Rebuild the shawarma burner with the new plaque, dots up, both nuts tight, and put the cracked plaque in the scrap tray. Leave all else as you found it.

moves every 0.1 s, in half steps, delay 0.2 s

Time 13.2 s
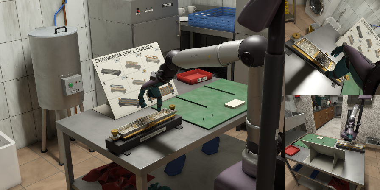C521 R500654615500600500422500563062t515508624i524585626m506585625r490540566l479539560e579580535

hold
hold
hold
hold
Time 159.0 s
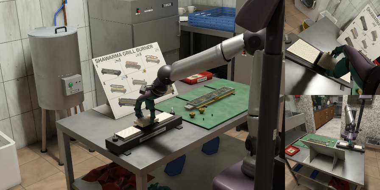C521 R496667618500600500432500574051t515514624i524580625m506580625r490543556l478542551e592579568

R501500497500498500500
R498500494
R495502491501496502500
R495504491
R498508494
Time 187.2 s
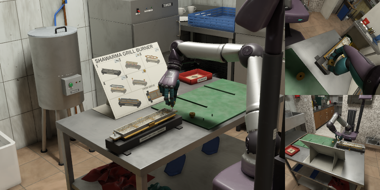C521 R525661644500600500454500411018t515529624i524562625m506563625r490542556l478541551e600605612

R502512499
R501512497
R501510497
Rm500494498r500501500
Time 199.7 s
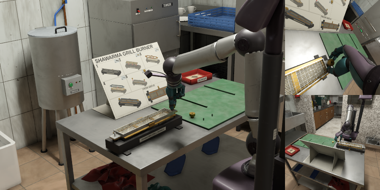C521 R525665644501600498507502600031t515523624i524570626m506570625r490540566l479539560e586578562

R503496503503408503500e543500514
R503496503501410504500
R503496503501408504500
R503496503501404504500e547512559
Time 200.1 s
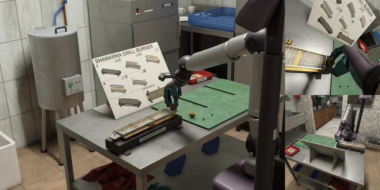C521 R525665644501600499454502589031t515523624i524570626m506570625r490540566l479539560e592578559

R501494502501390504500
R501494502499376504500
R501494502499362504500
R499494498498352505500
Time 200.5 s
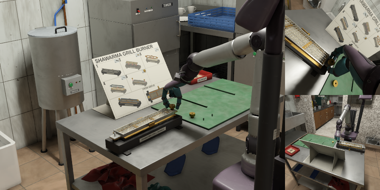C521 R525665644502600500417502555031t515523624i524570626m506570625r490540566l479539560e599579567

R501496502499346504500
R503496501499344503500t500504500i500495500m500495500
R504500501498344501500t500505500
R504500501497348499500i500494500m500495500
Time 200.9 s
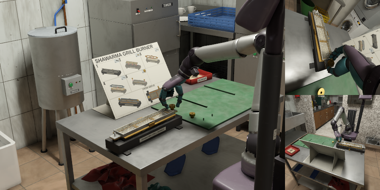C521 R525665644501600501401501483031t515523624i524570626m506570625r490540566l479539560e608588589

R504502501497386499500t500504500i500494500m500495500
R503502501497430499500t500499500i500494500m500495500
Rt500502499i499498499m500499499
R504502499499494498500t500508498i499496498m500497498r500500498l500500499
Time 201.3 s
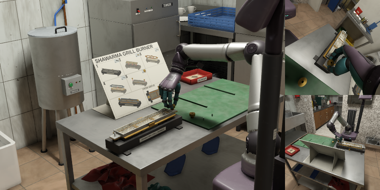C521 R525664644499600501442500418021t515527624i524563626m506564626r490540566l479539560e603603610

R503502501499536498500t501514497i499494498m500495498r500500497l501500497
R502500499500584500500t501514497i499492498m500493498r500500497
R502498499500622500500r500500497l501501497
R502500499500642500500m499493497r500500497l501500497
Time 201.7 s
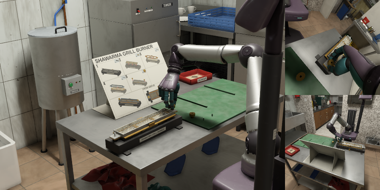C521 R525665644500600500450500413019t515529624i524563625m507563625r490540565l479539558e601605612

R502500499500650500500r500500497l500500498
R502500499500652500500t502513496r500500497l500500498
R503500501502652499500
R504500501503650501500r500501497l500501498
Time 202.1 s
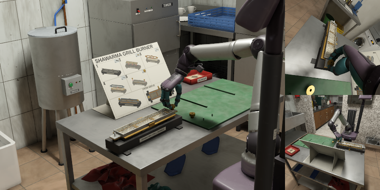C521 R525665644501600500407500462019t515529624i524562626m506563625r490540561l479539555e608592596

R504500501503636501500
R504500501503618503500
R504498501503604501500m500494498r500501499l500501499
R504498499503594501500
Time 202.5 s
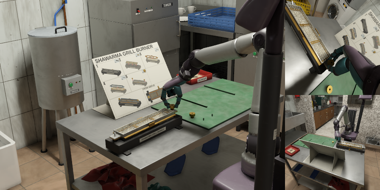C521 R525665644502600499408502539018t515529624i524562626m506563625r490541558l479540552e602581572

R504498499503592501500
R502498499503590501500t501512497i498492497r499501499l500501499e465496468
R504500499503592501500
R502498499502598499500
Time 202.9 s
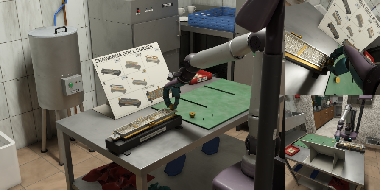C521 R525665644501600499440501580019t516529624i524562626m506563625r490542557l478541552e595578561

R504498501502606499500
R503498501502618499500
R503498501502632499500
R503498501503642497500
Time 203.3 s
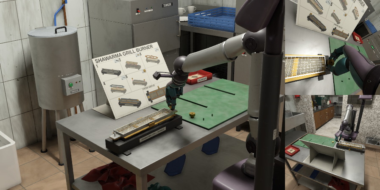C521 R525665644500600499486501599019t516530624i524563625m506563625r490542556l478542551e590578560

R502498499501650497500
R504498499501652497500
R504498499501652497500
R503498497501632497500
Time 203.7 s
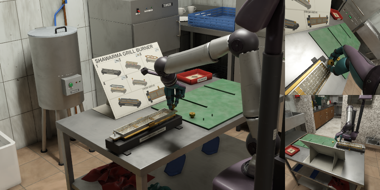C521 R525665645499600499555501583019t515529624i524562625m506562625r490542556l478542551e578581569

R501498497499596498500t500514496i499493498m500495498r500501500
R501498497499562498500t500507498i499497499m500498499
R502498499497540499500t501500500i499500500m500499500r500499500
R502498499497526499500t501498500i500502500m500502500r500499500
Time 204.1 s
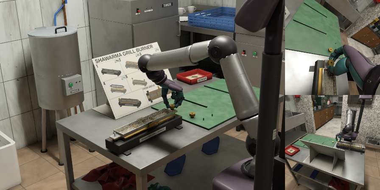C521 R525665644500600501597500526019t515528624i524562625m506562625r490543556l478542551e564589579

Rt500496500i500504500m500504500
R502500499t500495500i500506500m500506500r500499502l500499501
Rt500497500i500505500m500505500r500497503l501497503
Rt500499500r500499506l500499504
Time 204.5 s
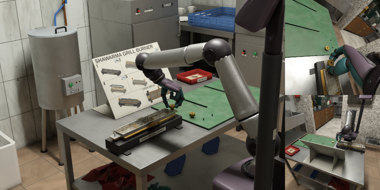C521 R525665644500600500600500508024t515526624i524565625m506565625r490542556l478542551e561592582

Rl501499503
Rr500500503l500501504
R502498499501476502500t500501500r500500502l501499504
R503498501501432502500r500500502l501499504
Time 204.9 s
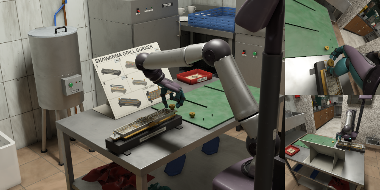C521 R525665644500600499600500507032t515523624i524570625m506570625r490540562l478540555e561592583

R504498499501388502500r500500502
R504498499500360500500r500500502l500500501
R501498497502348499500
R501498497502344499500
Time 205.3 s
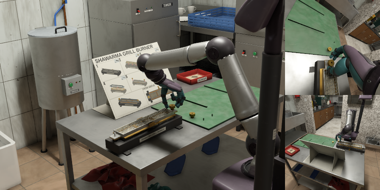C521 R525665645500600500595501533031t515524624i524570625m506570625r490540564l479539559e565588578

R501498497502348499500
R503498497503356501500
R503498497503366501500
R501496497503380501500
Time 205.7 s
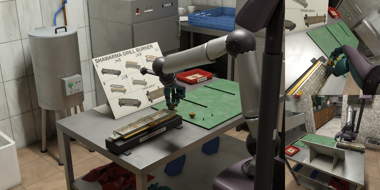C521 R525665645500600499542501591031t515524624i524570625m506570625r490540566l479539560e580580567

R502496499503392501500e549492478
R503496501503402503500
R503496503503406503500e543500514
R503496503501408504500
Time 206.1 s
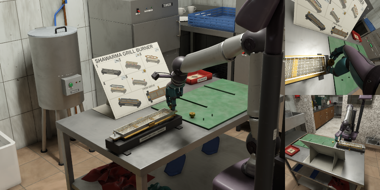C521 R525665644501600498476502597031t515524624i524570625m506570625r490540566l479539560e590578560

R503496503501408502500
R501496502501402502500e551514564
R501494502501390504500
R501494502499374504500
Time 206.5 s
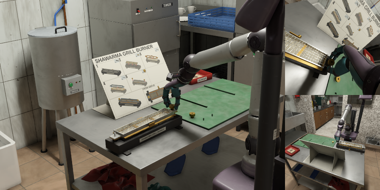C521 R525665644502600499433502575031t515524624i524570625m506570625r490540566l479539560e596578563

R501494502498360505500
R499494498498350505500
R502496499499346504500
R504498501499344503500t500504500i500495500m500495500
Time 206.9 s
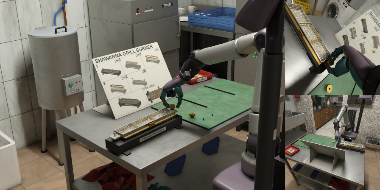C521 R525665644502600500402502522031t515524624i523569625m506570625r490540566l479539560e605583578

R504500501498344501500
R503502501498350501500t500504500i500495500m500495500
R503502501497390499500t499499500i500495500m500495500
R503502501497434499500i500495500m500495500
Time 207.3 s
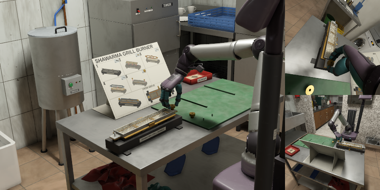C521 R525664644500600501418501443025t516527624i524566625m506566625r490540566l479539560e608597603

Rt500501500i500499500m500499500
R504500499499498498500t500507499i499497499m500498499l500500499
R504502501499542498500t501512497i499495498m500496498r500500497l501500497
R504500499501588497500t501514496i499492497m500494497
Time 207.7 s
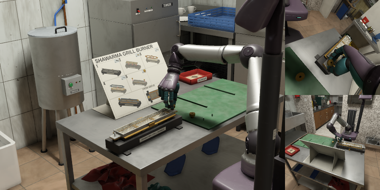C521 R525665644499600500453500412022t515526624i524563626m506563626r490540566l479539560e601606613

R504500499500624500500r500500497l501501497
R502498499500644500500t502513497i499492498m500492497r500500497l501501497
R502500499500652500500t503513497
R502500499500654500500r500500497l500500498
